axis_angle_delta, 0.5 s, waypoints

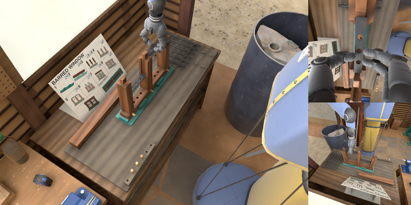R 732 -271 322, 4 -1 -100, -99 13 -4, 18, tips 0 -22 159, 15 18 160, -15 18 161. Base. Camera 345 605 1239, 22 -51 -83, -91 -41 0

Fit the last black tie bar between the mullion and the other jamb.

position: 0.1 0.0 -0.7; gripper: 0.3; thumb: 0.0 1.3 -0.8; index: 0.0 -1.0 -0.5; middle: 0.0 -0.9 -0.5
base: 0.0 0.0 0.0
